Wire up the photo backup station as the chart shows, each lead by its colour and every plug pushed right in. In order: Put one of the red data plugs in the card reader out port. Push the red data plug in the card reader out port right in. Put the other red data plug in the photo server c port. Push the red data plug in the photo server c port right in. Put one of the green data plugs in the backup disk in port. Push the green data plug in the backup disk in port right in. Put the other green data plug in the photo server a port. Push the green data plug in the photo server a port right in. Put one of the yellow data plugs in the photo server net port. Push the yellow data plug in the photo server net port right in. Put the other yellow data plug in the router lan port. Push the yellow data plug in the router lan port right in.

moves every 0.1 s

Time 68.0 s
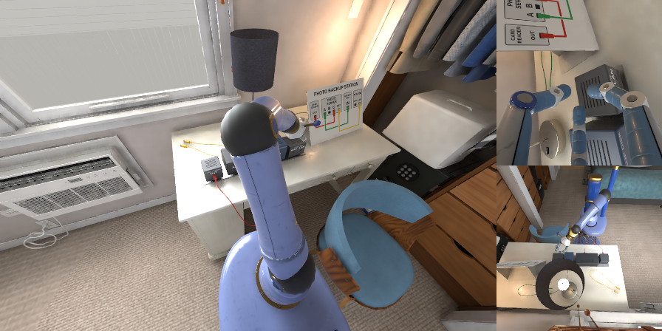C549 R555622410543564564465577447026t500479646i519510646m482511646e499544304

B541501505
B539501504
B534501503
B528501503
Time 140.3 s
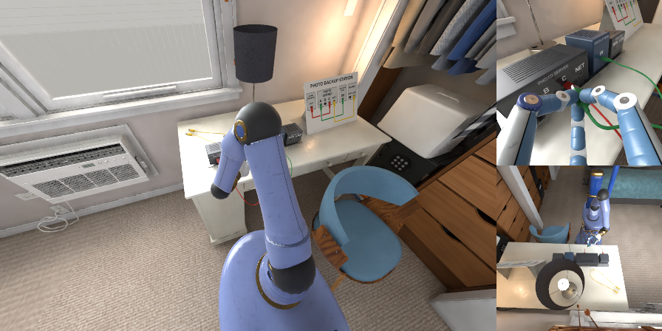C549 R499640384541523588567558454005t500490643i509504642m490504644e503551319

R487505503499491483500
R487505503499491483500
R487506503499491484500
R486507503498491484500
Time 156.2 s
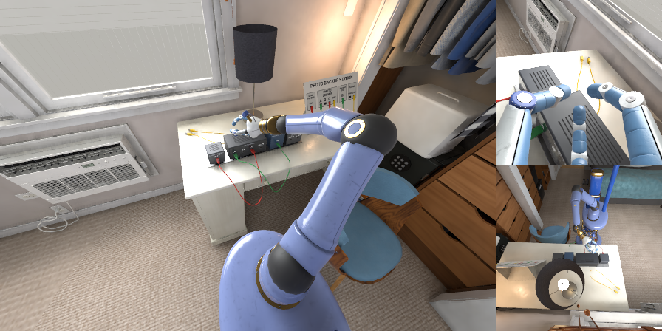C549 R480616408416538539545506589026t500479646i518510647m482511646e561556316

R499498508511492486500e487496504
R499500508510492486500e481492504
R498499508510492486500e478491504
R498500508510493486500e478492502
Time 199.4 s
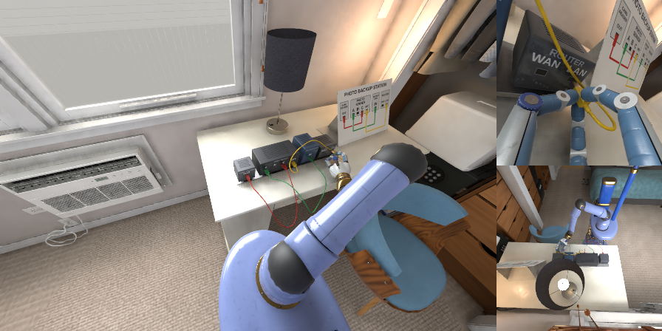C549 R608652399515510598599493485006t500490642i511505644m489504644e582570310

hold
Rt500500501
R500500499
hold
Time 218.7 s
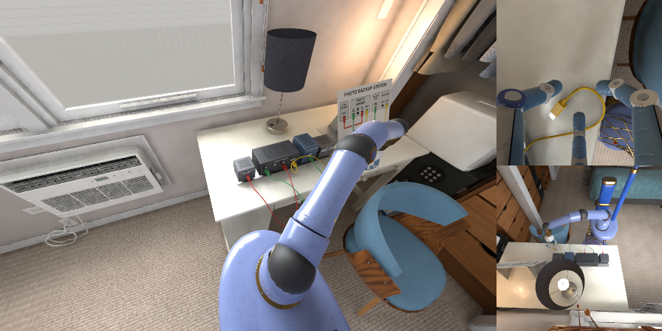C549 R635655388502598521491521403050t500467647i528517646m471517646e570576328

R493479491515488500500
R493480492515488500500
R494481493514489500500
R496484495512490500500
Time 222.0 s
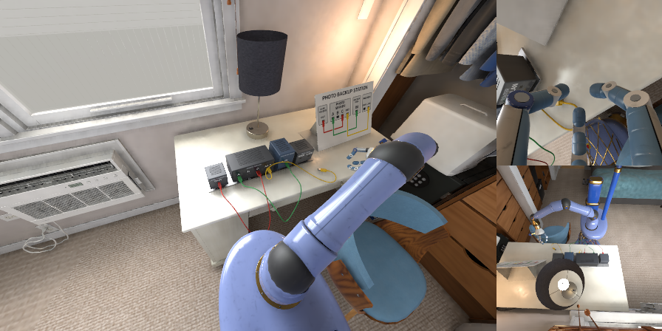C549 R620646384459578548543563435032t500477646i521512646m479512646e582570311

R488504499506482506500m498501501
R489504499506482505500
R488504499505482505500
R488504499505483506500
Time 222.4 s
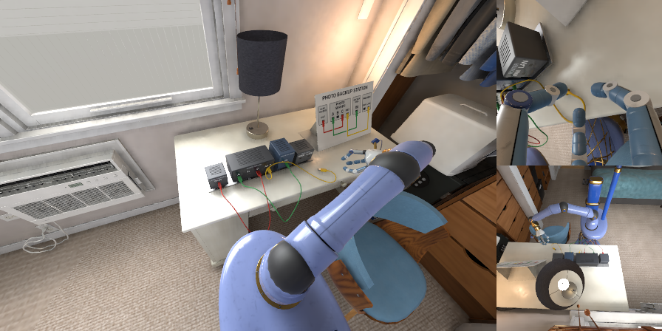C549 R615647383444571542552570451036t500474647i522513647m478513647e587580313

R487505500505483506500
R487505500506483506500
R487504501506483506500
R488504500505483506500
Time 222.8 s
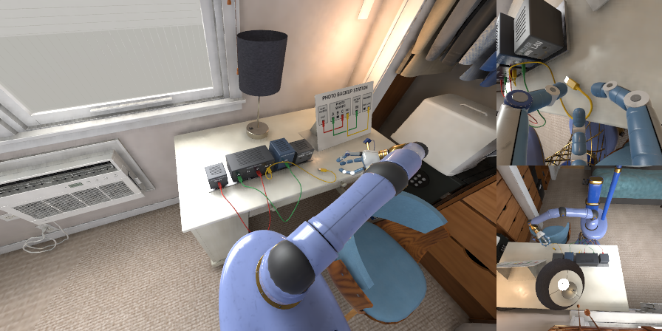C549 R609649382428562530556578473036t500474647i522513647m478513647e591593316

R490503500504486505500
R492502500503490503500
R495501500502495502500
R498501500
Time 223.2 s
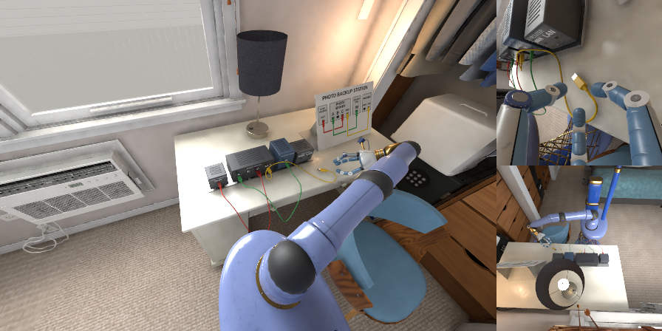C549 R606650382421558521556582485036t500474647i522513647m478513647e592605319

hold
hold
R492503500
R484507500
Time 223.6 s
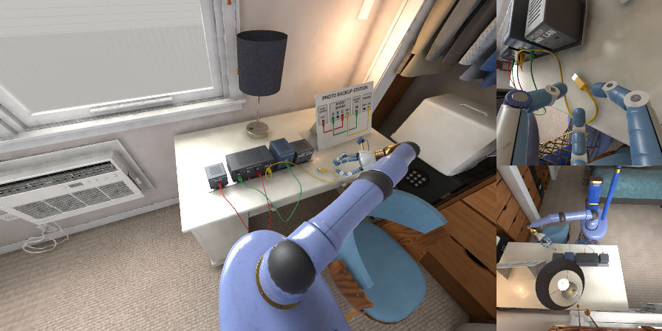C549 R604651382420557521555582486036t500474647i522513647m478513647e591602319

R478509500
R477511501
R481511501
R489511501
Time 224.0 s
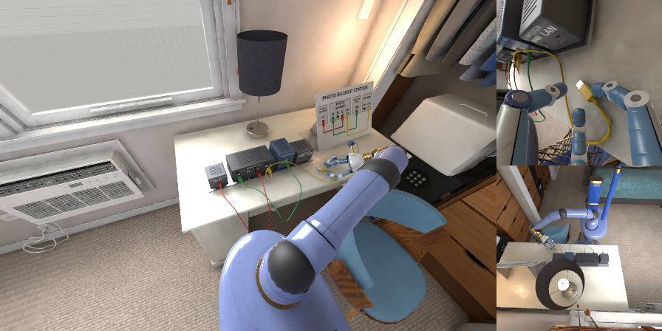C549 R595655382420557521555582486036t500474647i522513647m478513647e588591319

R495510501
R497508501
hold
R499502500
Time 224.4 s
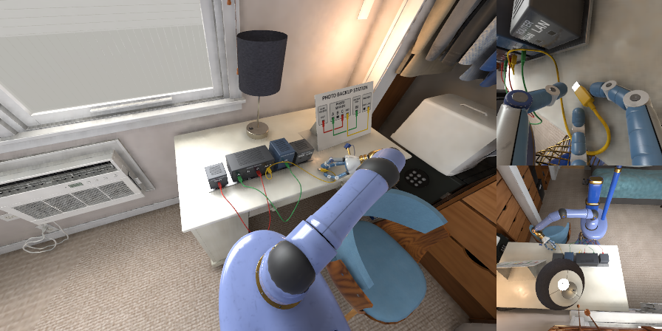C549 R594658383421557521555582485034t500474647i522511646m478511646e587591319

hold
Rm500502501
Rt500502500i499501501m502501501
R500502500t500504499i495499499m505499499
R500503500t500509497i489496496m511496496
Rt500514494i483492492m517492492
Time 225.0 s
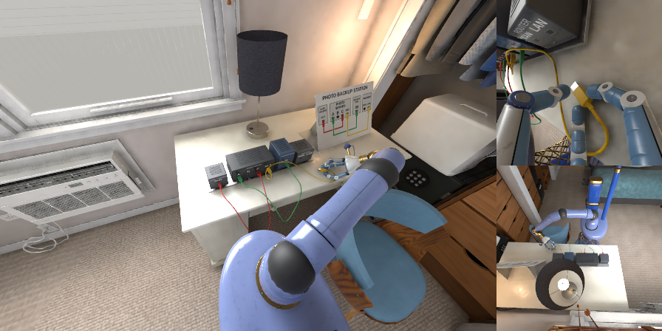C549 R594659383421557521555582485025t500478646i518509645m482509645e588591319

R499501500t500516493i481491490m519491490
Ri485492492
Rt500506498i485495493m515494492
Ri485496493
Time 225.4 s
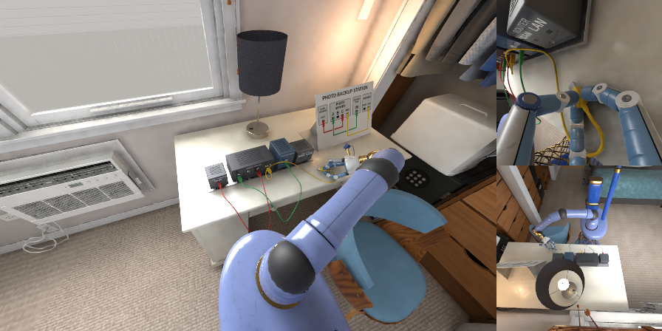C549 R594659383421557521555582485008t500491641i513503643m487504643e588591319

hold
Ri485496492
hold
hold
R500492499501504501500
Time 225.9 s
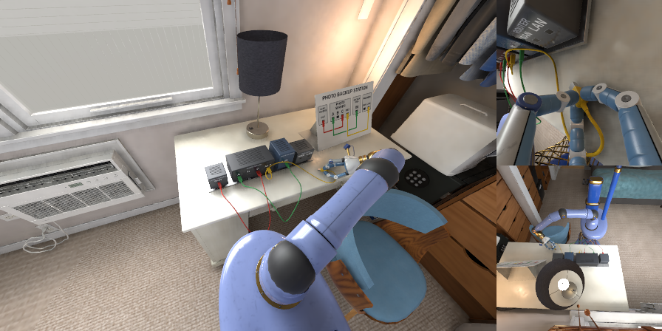C549 R593659383421557521555582485008t500491641i513503643m487504643e588591319

R499484499501510501500m516496492
R497484499502514501500
R494488500503516502500
R491493501503517503500i484497492
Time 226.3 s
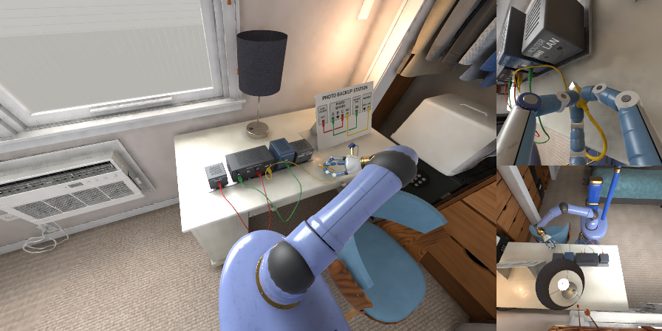C549 R592653383425554539549584477008t500491641i513503643m487504643e586579314

R489496500502518502500
R488497500502518502500
R488497501503518502500
R489498501503518503500
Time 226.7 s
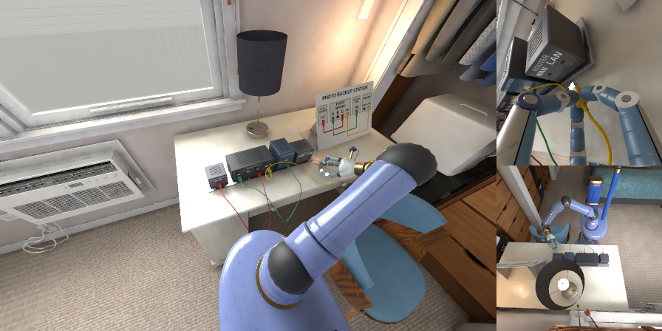C549 R587652384437549560538587468008t500491641i513503643m487504643e582567307

R488498501503518502500
R488497501503518502500
R488497501502517502500
R489498501502516502500
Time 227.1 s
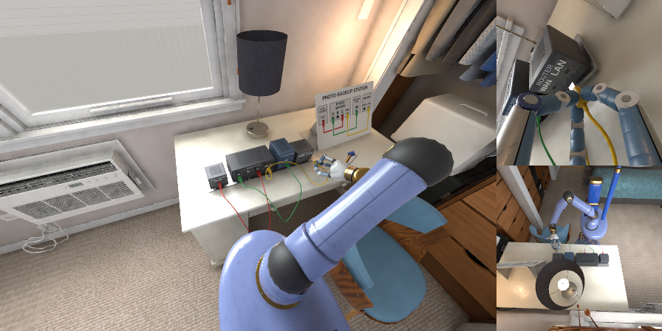C549 R582651385453545576526589463008t500491641i513503643m487504643e578559301

R491499501502514502500
R493499501502510502500
R496500502501507501500
R497500504501505500500
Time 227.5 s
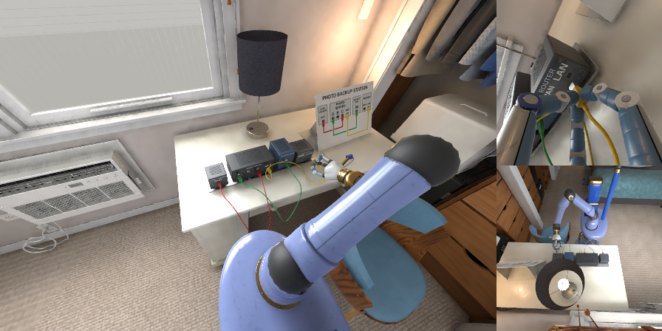C549 R580651386463543583518590461008t500491641i513503643m487504643e576556299

R497501505501504500500i483498491
R497501506501504501500
R497501506500504501500
R498501504500503500500
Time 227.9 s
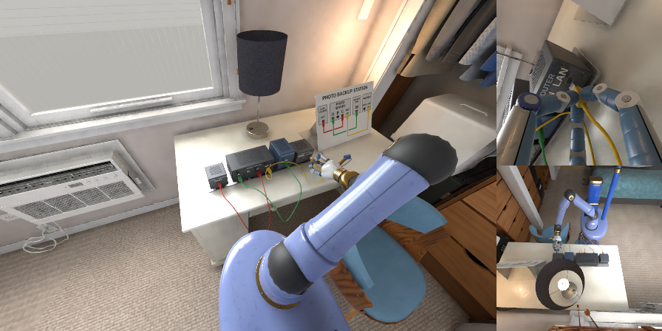C549 R579651388467542585515591461008t500491641i512503643m487504643e575555300

hold
hold
R499499501
R498499503499499500500
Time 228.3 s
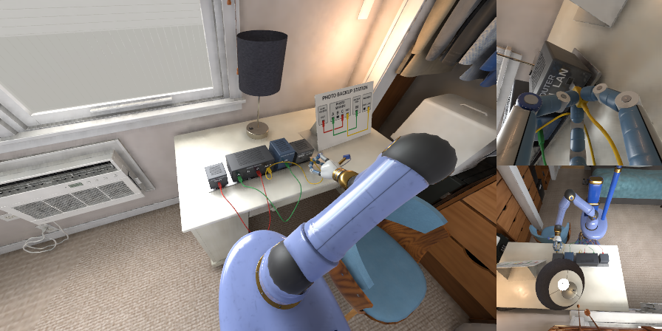C549 R579651388468542585515591461008t500491641i512503643m487504643e575555300

R498500504
R498500504
R498500503
R499499503
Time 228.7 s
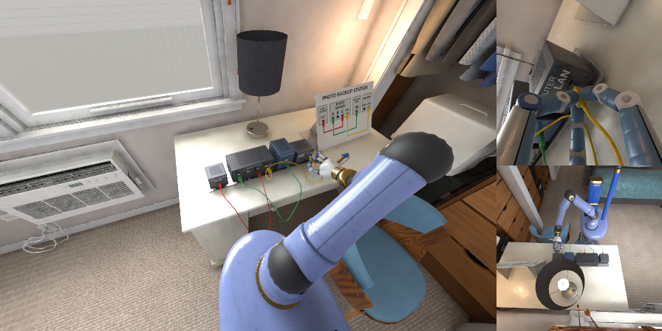C549 R578651390468542585516591461008t500491641i512503643m487504643e574555301

R499500503
R499500503
R499500502i483498491m517496491
R499500502
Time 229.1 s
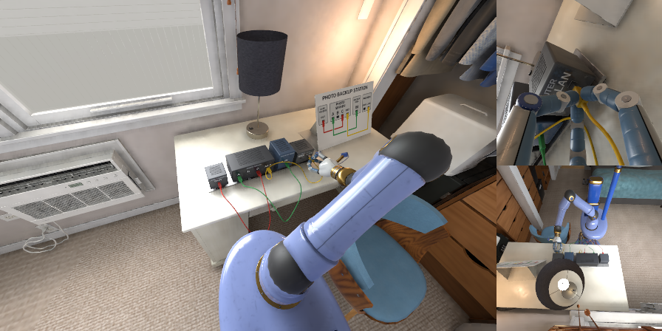C549 R577651391468542585516591460008t500491641i512504643m487504643e574556301

R499500502
R499500502
R499500502
R499500503
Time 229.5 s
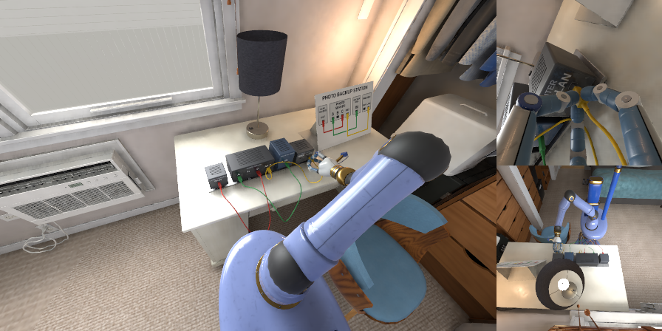C549 R577651392468542585516591460008t500492641i512504643m487505643e574556302

Rt500502499i483499491
hold
hold
R499499502t500503498i486495492m515494491
R498499503
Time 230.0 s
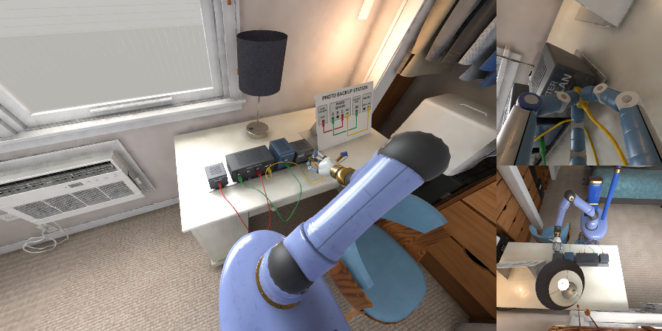C549 R577651392468543585516591460007t500492641i513504643m487505643e574556302

R498500505
R498500505m514494492
R498500504
hold
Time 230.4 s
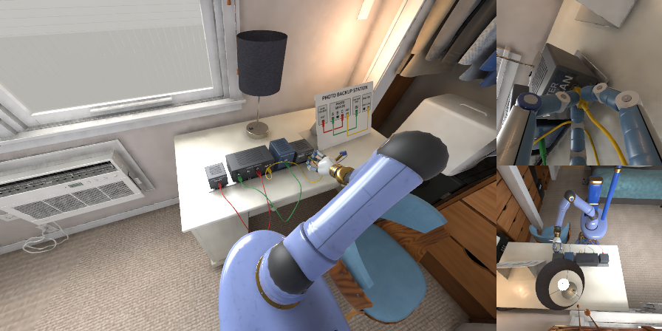C549 R577651393468543585515590460007t500492641i513503642m488504643e574556302

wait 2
R499500502t500510494i476491484m523490484
R500500501t500511494i478491486m521490486
Rt500503498i492497496m508496496
Rt500499500i501501500m499500500
R499500501t500498500i501501500m499501500
Rt500498500i501501500m499501500
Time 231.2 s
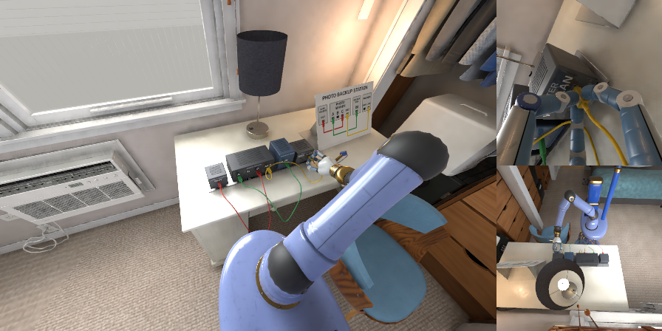C549 R577651393468542585515591460010t500491640i515504643m486505643e574556302

hold
R501500499
R503500492
R505499486498500500500
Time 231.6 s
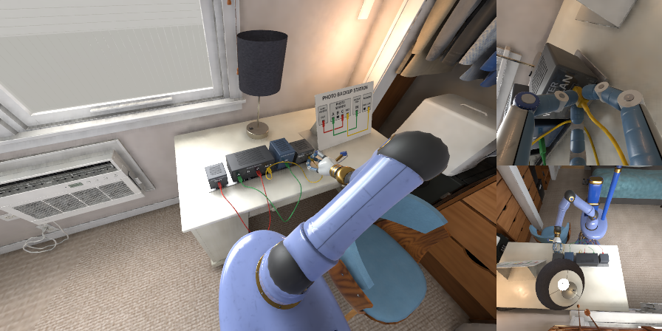C549 R577651392468542585516591460012t500490640i515504643m485505643e574556302

R504497488495500499500
R502496494492499497500t500497502i500502501m499502501
R501496498492499497500t500493504i502504502m497503502
R500497499493500498500t500491505i503505503m496504503
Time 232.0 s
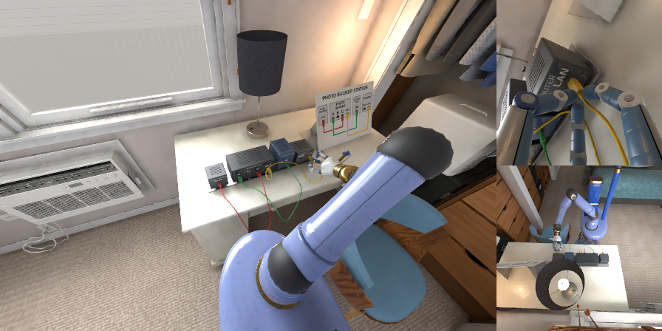C549 R578650388469551580519586453015t500487642i515506644m485507644e570552300

R500498500496500499500t500492504i504505503m496504503
Rt500495502
R500500500t500497501
Rm499501500
Rt500502500i498499500m503499500
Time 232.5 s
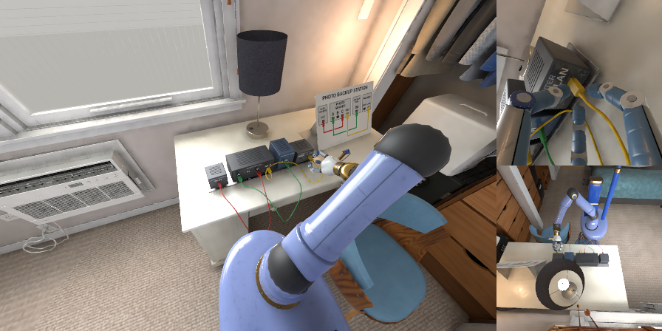C549 R578650388469554578519584450028t500478646i519510647m481511647e568551300

R501502501t500503499i496498498m505498498
R501504502t500510496i487493494m513493494
R501504502t500503500i497498500m503498500
Rt500504502i499500502m501499502
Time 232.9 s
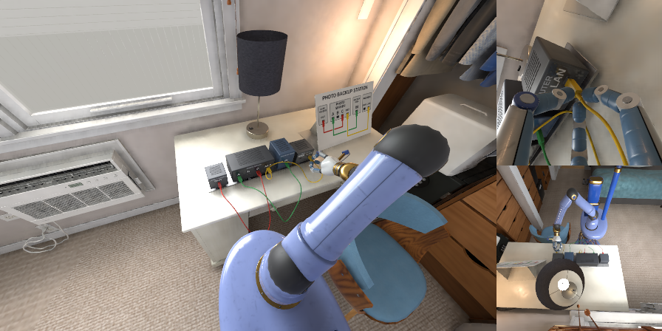C549 R578651389469554578519584450012t500485644i512507643m489507644e569552301

Rt500500502i501501503m499501503
Rt500503501i498499501m502499501
hold
Rt500511495i487493492m513492492
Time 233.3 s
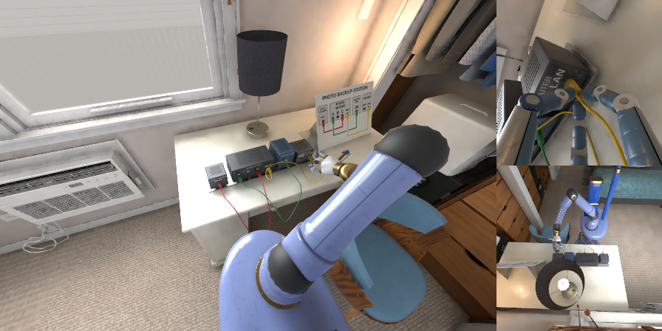C549 R579651389469554578519584450011t500486647i511507646m489507647e569552301

Rt500509496i490494494m511494494
Rt500506497i494497497m506496496
R499498500t500504499i496498499m505497498
R498497501i496498498
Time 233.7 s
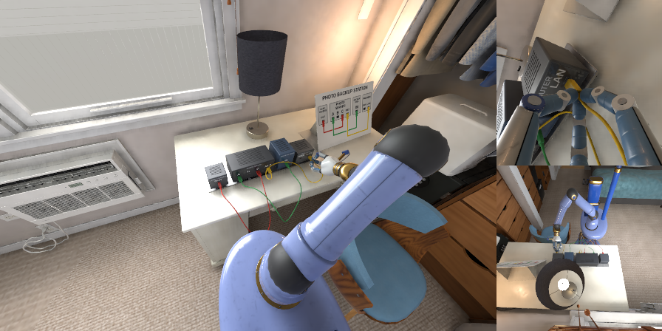C549 R578651389469554578519584450005t500490645i509505645m491505645e569551301

R498498502
R498499504t500504498i494496497m507496497
R498500505t500505498i493496497m508495496
R497500506t500506497i492495496m509494495
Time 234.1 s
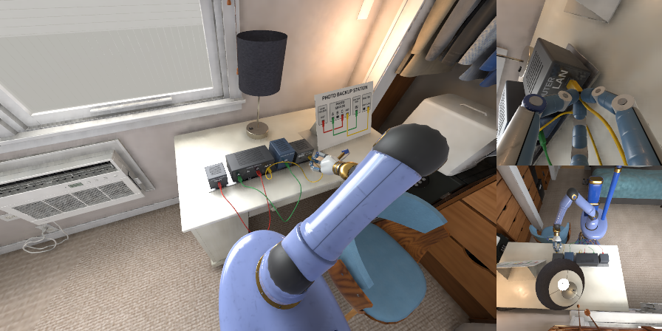C549 R578650390469554578519584449004t500491645i509506645m492506646e568551301

R497499506i491494495m510493494
R496499507t500506497i489493494m511492493
R496499508t500505498i490494494m510492494
R496499509t500504498m509492494
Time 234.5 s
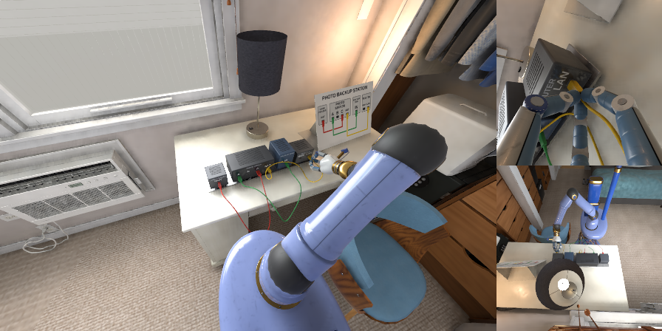C549 R578650390469554578519584449003t500493644i509506646m492507646e568551302

R496500509i491494495m508493495
R496500508t500502499i492495496
R496500508
Rt500500501i494496497m506494497
Ri495496497
hold
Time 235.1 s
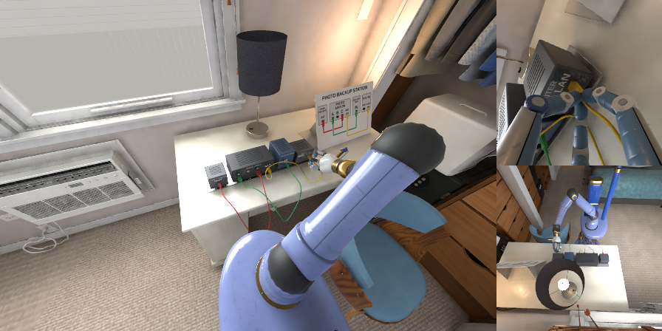C549 R577650392469555578519584449004t500495644i509507646m491508646e568551302

Ri494495497
R498500503t500499500
R499500500
R499501499t500496501i497497498m503495497
